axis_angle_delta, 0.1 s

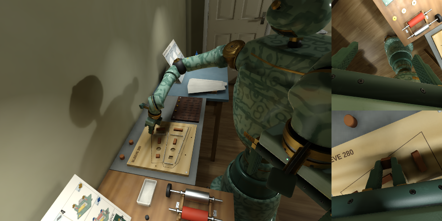R 486 -364 74, 18 -19 -97, -73 -68 0, 19. L 451 291 443, 0 0 -100, 0 -100 0, 110. Base. Camera 678 357 762, -30 -74 -60, -90 43 -8

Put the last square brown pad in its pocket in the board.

right position: -1.0 5.6 -0.1; rotation: 0.02 0.02 1.00 2.5; gripper: 0.0
left position: 0.0 0.0 0.0
